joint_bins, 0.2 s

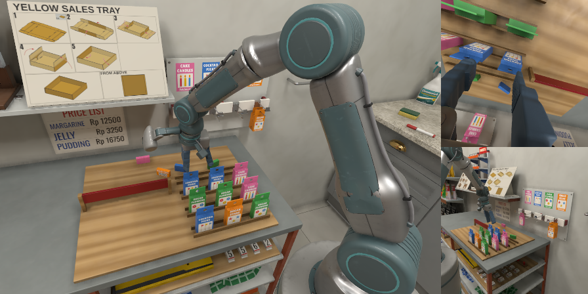R joints -20 28 106 -9 38 36, 569 168 959, 18 -4 -98, 17 99 -1, 68. Torso joints 168. Base. Camera -40 434 1507, 69 -44 -57, -49 -87 7

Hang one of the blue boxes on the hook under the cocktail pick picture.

120 129 130 126 126 138 193 128 128 128 128
